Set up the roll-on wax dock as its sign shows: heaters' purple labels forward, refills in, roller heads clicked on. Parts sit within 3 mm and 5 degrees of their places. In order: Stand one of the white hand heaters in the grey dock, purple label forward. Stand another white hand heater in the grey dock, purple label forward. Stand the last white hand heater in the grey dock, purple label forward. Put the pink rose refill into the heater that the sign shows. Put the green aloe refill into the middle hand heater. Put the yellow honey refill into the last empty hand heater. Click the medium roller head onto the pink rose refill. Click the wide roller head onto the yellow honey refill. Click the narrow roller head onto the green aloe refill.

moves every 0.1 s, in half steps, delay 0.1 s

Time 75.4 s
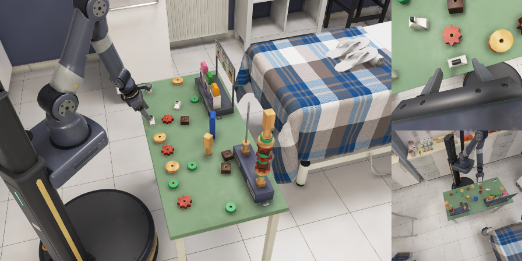C544 R435782572536593508521500402067e405644558

R500498500
hold
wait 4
R502500500
hold
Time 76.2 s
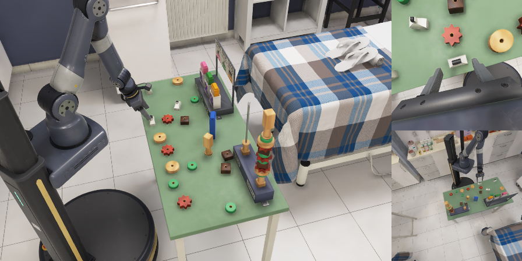C544 R435782572536593508521500402067e405644558

R500500498
hold
hold
R508522501498500498500
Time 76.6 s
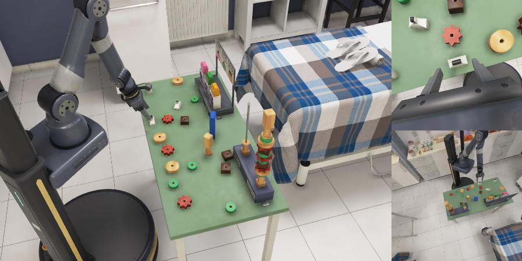C544 R435782572536593508521500402067e405644558

R516544501
R516550501
R512542501
R506532500
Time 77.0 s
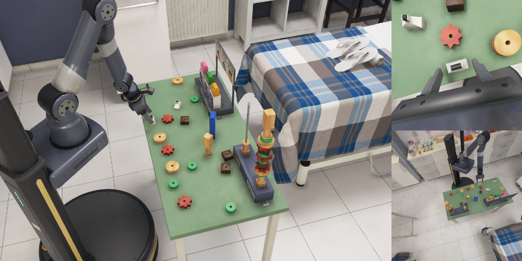C544 R437789572537593507521499402067e411651563

R502522500
R500510500
hold
hold
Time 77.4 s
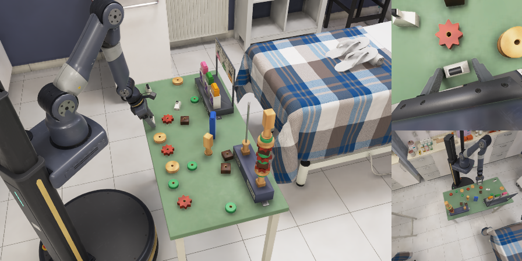C544 R438795572537593507521499402067e415656566

R498498498500500500473
hold
hold
hold
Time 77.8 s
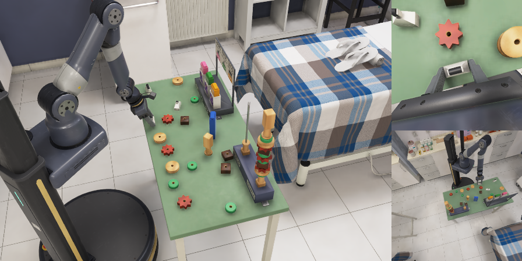C544 R438795572537593507521499402051e415656566

hold
hold
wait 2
R500478500
R502458500
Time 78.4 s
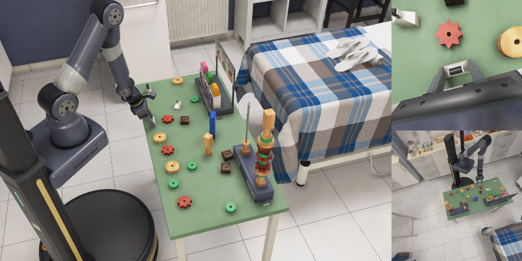C544 R438794572537593507521499402050e415656566

R508454505
R515464511
R518472520
R518480522
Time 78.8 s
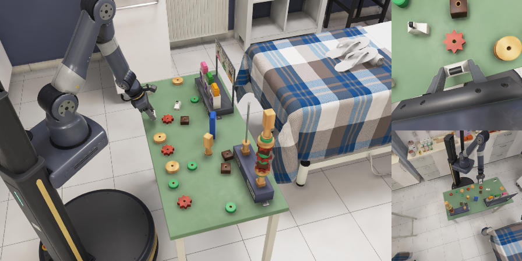C544 R440786574537593507521499402050e410648561

R520482520
R522482520
R522482522
R522482522
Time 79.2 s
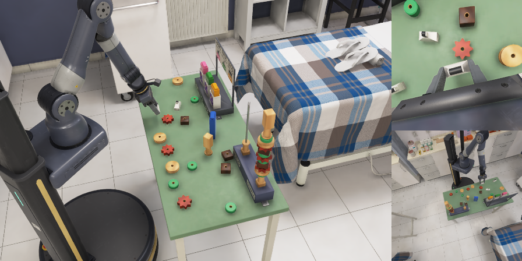C544 R444782579537593507521499402050e408646559

R526480524
R528480528
R531478533500498500500
R537476537
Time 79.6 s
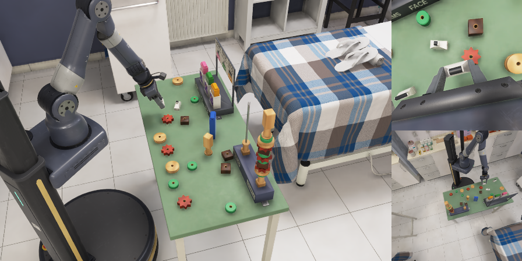C544 R450778584537593507521499402050e407645558

R546470546
R556466555500498500500
R563462561
R567460566502498500500
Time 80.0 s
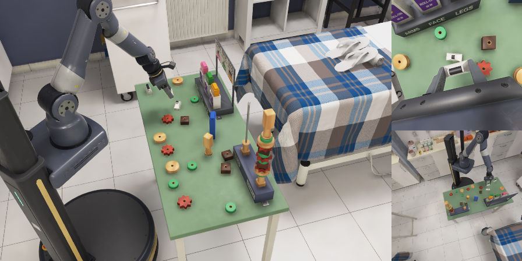C544 R462771596537593507522499403050e408645559

R569458570502498500500
R567460568500498500500
R567458568500498500500
R567460568
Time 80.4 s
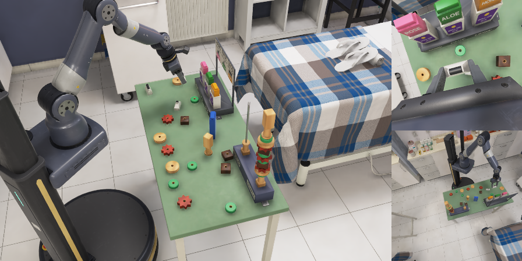C544 R477763612536593508524499403050e411650562

R569462568502498498500
R571464568
R567470566500498500500
R561478561500498500500
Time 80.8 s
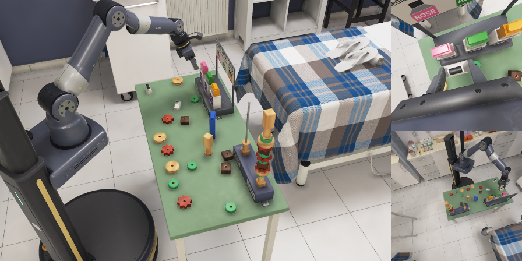C544 R491755627536593509525500403050e417659568

R546494546
R530506529
R515506513
hold
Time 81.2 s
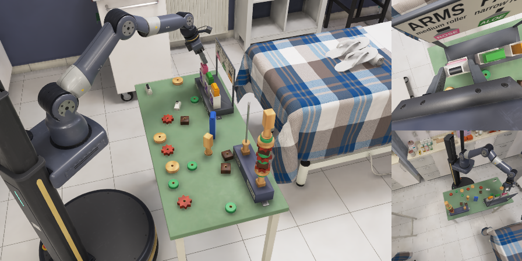C544 R500755636536593509525500403050e423671574

hold
hold
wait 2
R498496498
hold
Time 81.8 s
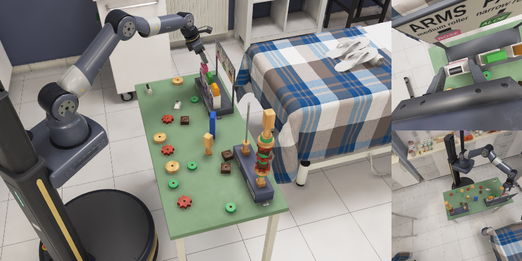C544 R501755636536593509525500403050e423672574

hold
hold
R500510498
R500520498498500500500
R500520498
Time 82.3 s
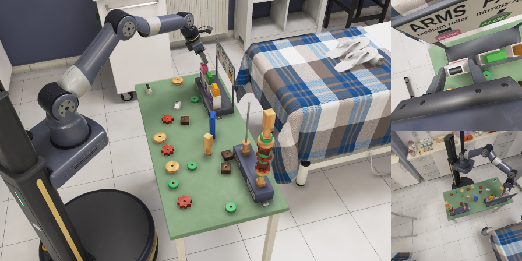C544 R500755636536593509525500403050e423672574

R500514500
R498512500
R498514498
R498518498
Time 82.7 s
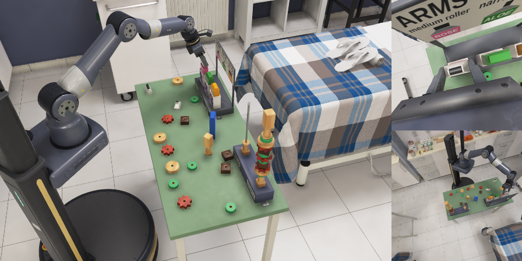C544 R501759636536593508525499403050e424674575

R498526498
R496532498
R496536498
hold
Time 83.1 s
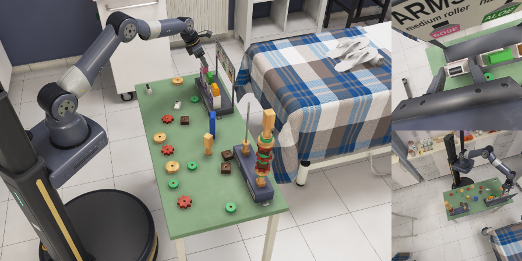C544 R501761636537593509525499403050e424675575

hold
R498516498
R498502498
R498492498
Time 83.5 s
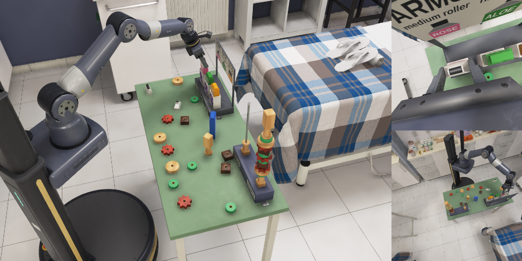C544 R501761636537593509525499403050e424675575

R500484498
R500482498
hold
hold
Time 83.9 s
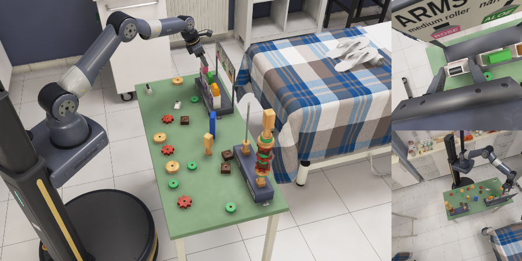C544 R501759636536593508525499403050e424675575

hold
R498504500
R498510500500500500510
R500508498
hold
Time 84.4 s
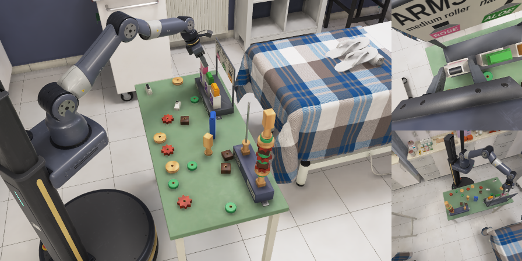C544 R501761636536593508525499403051e424675575

hold
R498496500
R498476500
R492458497
